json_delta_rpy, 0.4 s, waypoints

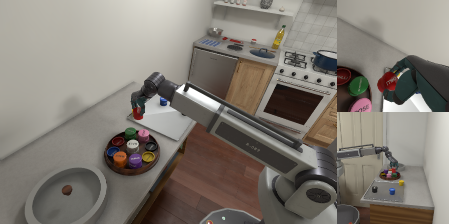R 707 -301 1011, 0 0 -100, 70 -71 0, 47, tips 15 15 122, 24 78 123, 6 77 123, -8 29 64, -17 31 56. Camera 508 419 1565, 5 -80 -60, -99 -13 9

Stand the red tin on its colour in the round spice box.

{"arm": {"position": {"x": 63.8, "y": 95.7, "z": -28.8}, "rotation": {"roll": 0.2, "pitch": -0.1, "yaw": 0.1}, "grip": 0.34, "thumb": {"thumb_x": 1.8, "thumb_y": 23.4, "thumb_z": -5.9}, "index": {"index_x": -1.5, "index_y": -11.8, "index_z": -1.2}, "middle": {"middle_x": -0.1, "middle_y": -14.0, "middle_z": -3.9}, "ring": {"ring_x": -0.2, "ring_y": -0.2, "ring_z": -0.6}, "little": {"little_x": 0.6, "little_y": -0.5, "little_z": 1.2}}}
